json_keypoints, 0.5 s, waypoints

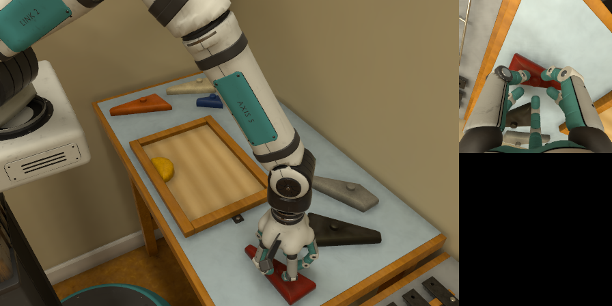R 437 -369 58, 1 0 -100, 35 94 0, 43, tips 0 -29 147, 28 -9 147, 18 24 147, -18 25 147, -29 -9 147. Base. Camera 113 -744 763, 37 67 -65, 87 -49 -2
{"arm": {"points": [436.8, -368.4, 177.7, 426.5, -398.6, 57.8, 448.4, -339.3, 57.6], "thumb": [0.0, -28.8, 146.9], "index": [27.9, -9.0, 146.8], "middle": [17.6, 24.0, 146.5], "ring": [-17.7, 24.6, 146.9], "little": [-28.9, -9.4, 146.6]}, "base": [0.0, 0.0, 0.000]}

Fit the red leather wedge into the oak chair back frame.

{"arm": {"points": [438.3, -369.8, 159.4, 430.7, -390.3, 39.5, 445.2, -349.7, 39.4], "thumb": [0.0, -17.2, 146.9], "index": [17.6, -6.3, 146.9], "middle": [12.1, 16.5, 146.6], "ring": [-11.1, 15.5, 147.0], "little": [-19.6, -6.8, 146.7]}, "base": [0.1, -0.2, 0.000]}
